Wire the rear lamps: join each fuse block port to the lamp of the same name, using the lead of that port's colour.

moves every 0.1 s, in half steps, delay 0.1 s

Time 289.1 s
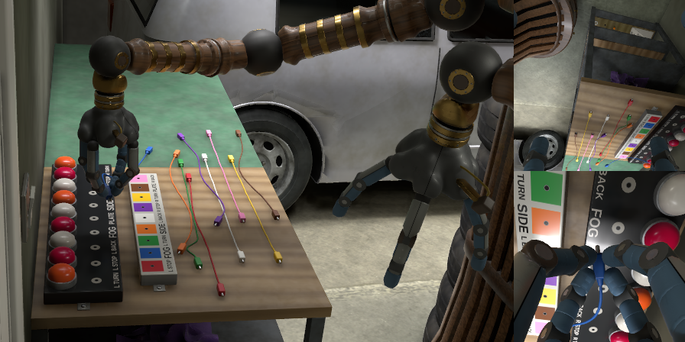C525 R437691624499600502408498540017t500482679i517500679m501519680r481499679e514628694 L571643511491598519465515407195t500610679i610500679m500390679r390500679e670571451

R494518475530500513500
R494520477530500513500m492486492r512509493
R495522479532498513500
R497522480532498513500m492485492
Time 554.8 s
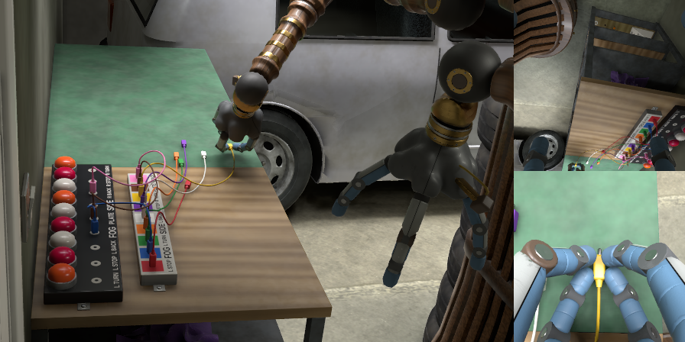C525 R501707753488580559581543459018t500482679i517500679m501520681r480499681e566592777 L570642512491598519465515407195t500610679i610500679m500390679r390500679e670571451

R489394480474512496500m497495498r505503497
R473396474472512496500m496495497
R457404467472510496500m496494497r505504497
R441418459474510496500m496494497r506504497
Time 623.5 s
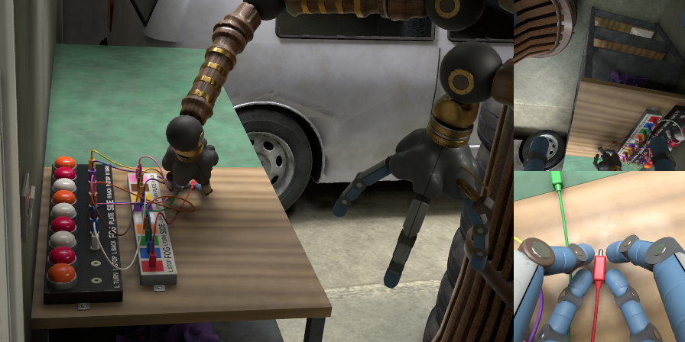C525 R480717698506572570566550443021t500480679i522500679m501521679r478499679e515603722 L571643512491598519465515407195t500610679i610500679m500390679r390500679e670571451

Rt500506499i494500499
R503502503t500506499i494500499m498501499r498502500
Rt500506500i494500500
Ri495500500
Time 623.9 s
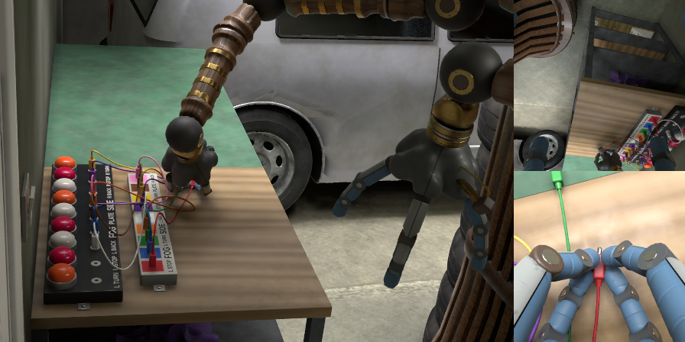C525 R480717698506572570566550443011t500489679i515500679m502519679r479498678e515603722 L571643512491598519465515407195t500610679i610500679m500390679r390500679e670571451

Rt500505500i494500500
Rt500507500i493499499
R500500502498500499500t500502501i502499499m498496501r506503501
R502490501492500500500t500488501i505498498m498497501r504503501
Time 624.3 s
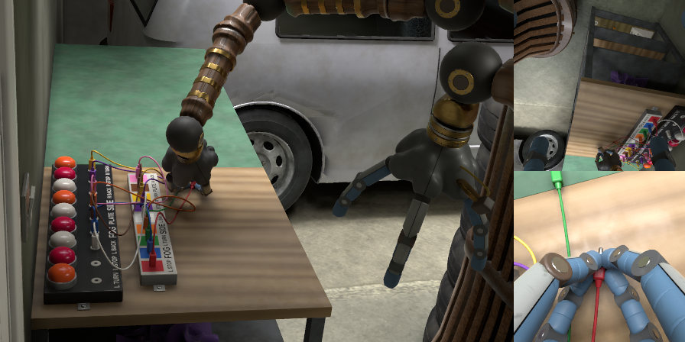C525 R480717698506572570566549443007t500492681i512502681m502519679r479498678e515603722 L571643512491598519465515407195t500610679i610500679m500390679r390500679e670571451

R502474500486500501500t500489499m497497500r504503500
R502448493480500501500t500488500m497497498r504503498e514454542
R504426483476498502500t500498498m497496498
R507410468474498502500m496496497r505504498
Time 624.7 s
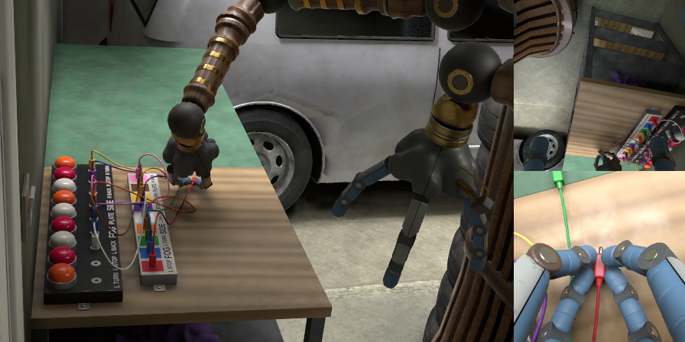C525 R480709696505579561566543438019t500480681i517500679m502520680r481499680e519594731 L571643512491598519465515407195t500610679i610500679m500390679r390500679e670571451

R510406454473498500500r505504498
R510410440473498500500m496495497r505504497e512454526
R511420427473498500500m495495497e507464513 Le493502498
R512432415473498500500r505504497e503476505
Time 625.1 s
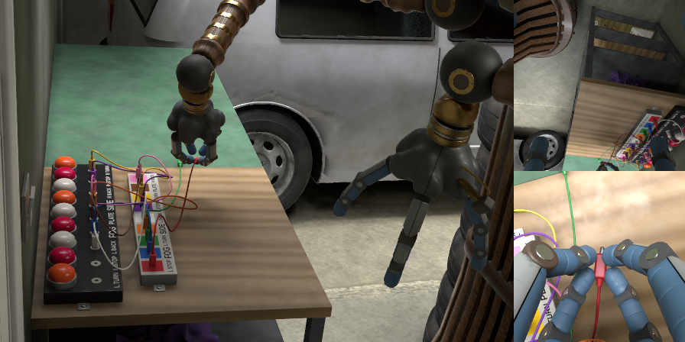C525 R482690684503590544567531432018t500482679i517500679m502520680r481499680e523584738 L571642512491598519465515407195t500610679i610500679m500390679r390500679e670571451

R513442410473498500500m495494497
R510450405473498500500m495494497r506505497
R507458402473498500500m494494497
R502464399473498500500m494493497e484510477 Le496500499
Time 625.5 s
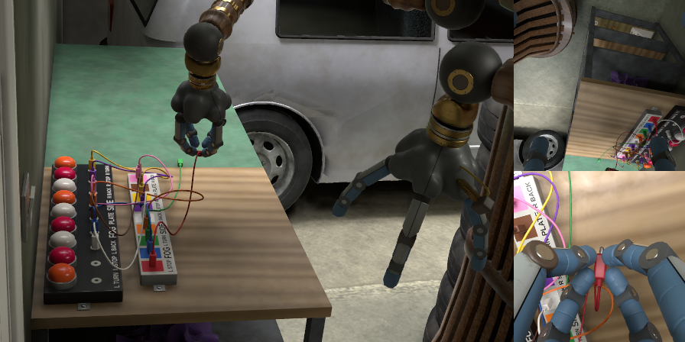C525 R484678662501597525568518429018t500482679i517500679m501519679r481499680e522583737 L571643512491598519465515407195t500610679i610500679m500390679r390500679e670571451

R500472397473498500500r507505496e483514473
R494476397473498500500e480520470
R486480398471500501500m494492496e482526467
R476484399471498501500
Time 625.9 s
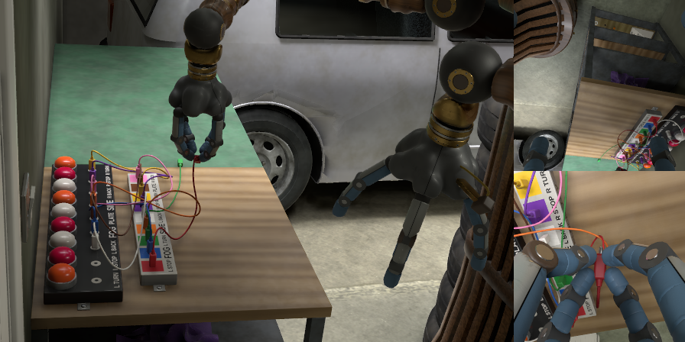C525 R482673639501600506569504428017t500482679i517500679m501519680r481499679e518587730 L571643512491598519465515407195t500610679i610500679m500390679r390500679e670571451

R466488401471498501500m493492496r508506496
R457494405471498501500
R446498412471498501500m493491496e483540457
R433504419472498503500e485540456
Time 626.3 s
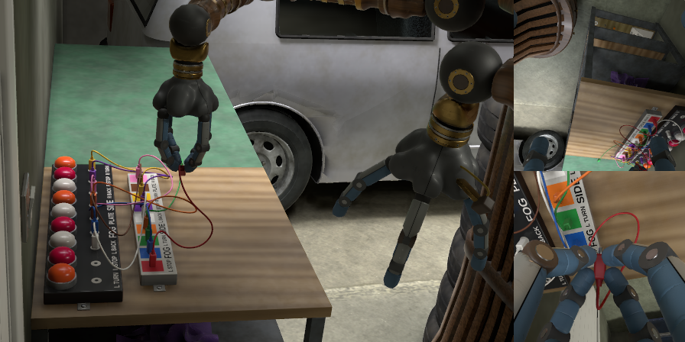C525 R474670617501599486570489429017t500482679i517500679m501519679r481499679e514595721 L571643511491598519465515407195t500610679i610500679m500390679r390500679e670571451

R425510427472498503500r509506496e487544454
R416518440474498502500m492491495e491554455
R410528452474498502500r510507495e493556452
R411540464471498501500e498560457
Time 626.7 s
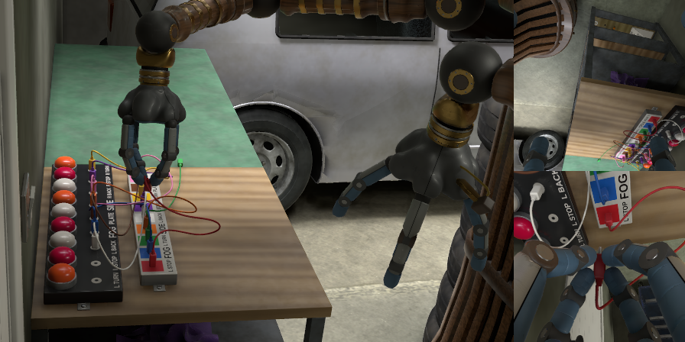C525 R456673600502594467571476434017t500482679i517500679m501519680r481499680e511605711 L571643511491598519465515407195t500610679i610500679m500390679r390500679e670571451

R416550477471500501500m492490495e503566460
R436556489472500503500e510570473
R458556498474500504500m492490494r511507494e515568486
R481544505480500503500e515554494
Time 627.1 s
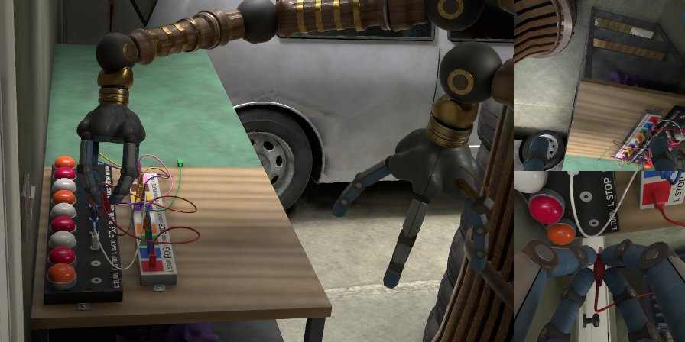C525 R441682594503587451572464441017t500482679i517500679m501519679r481499680e512615705 L571643511491598519465515407195t500610679i610500679m500390679r390500679e670571451

R493530506486500501500
R499514504r511508494
Rm491489494
Rr512508494
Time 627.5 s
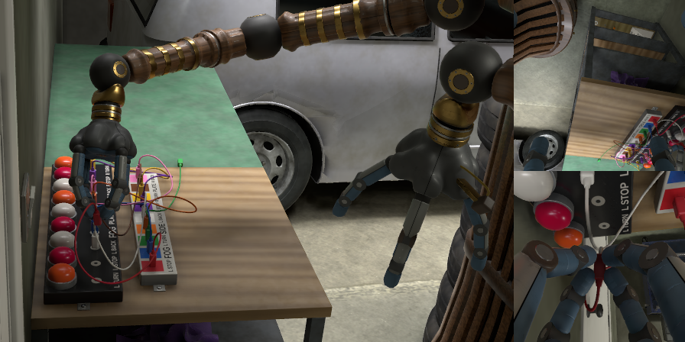C525 R438688594503581442572458445017t500482679i517500679m501519679r481499679e514623705 L571643512491598519465515407195t500610679i610500679m500390679r390500679e670571451

hold
R501500504
hold
Rm491488494
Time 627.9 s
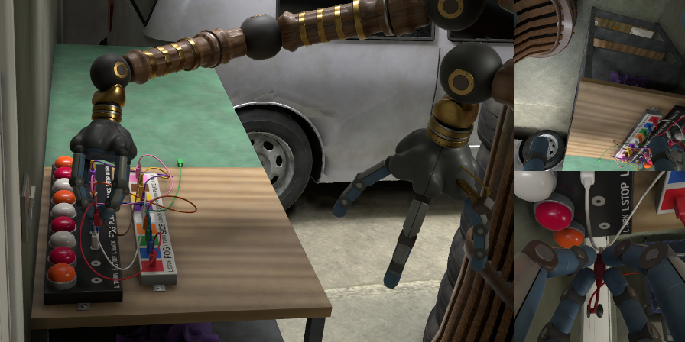C525 R438689594503581442572458445017t500482679i517500679m501519679r481499679e514623705 L571643511491598519465515407195t500610679i610500679m500390679r390500679e670571451

R502500501m490488494r513509493
R500510500499500502500
R500522500
R500538500m490487493
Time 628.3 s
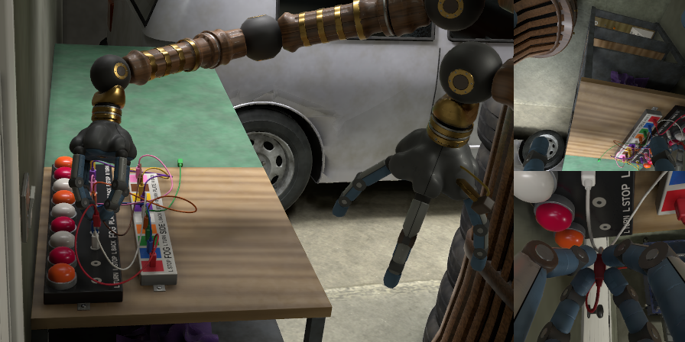C525 R438691594502581442573459445017t500482679i517500679m501519679r481499679e515625705 L571643511491598519465515407195t500610679i610500679m500390679r390500679e670571451

R500550502
R502552501500502500500r514509493e504522483
R502544501e503516485
R503534503
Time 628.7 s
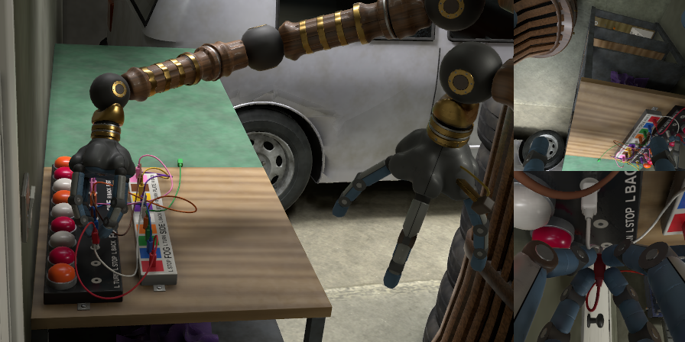C525 R438701594502581442572459445017t500482679i517500679m501519679r481499679e516630702 L571643511491598519465515407195t500610679i610500679m500390679r390500679e670571451

R503524503r514510492
R502516500m489486493
R501510496m489486492
R503508495r514510492
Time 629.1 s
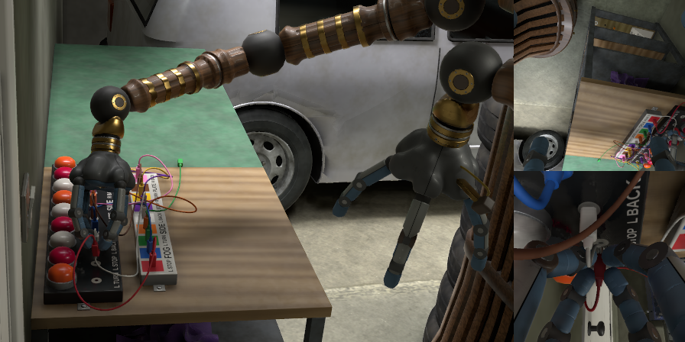C525 R438706593502581442572459445016t500483679i517500679m501519680r481499679e517632700 L571643512491598519465515407195t500610679i610500679m500390679r390500679e670571451

R503506495
R503504495m489486492r515511492
R503506497r515511491
R502506500
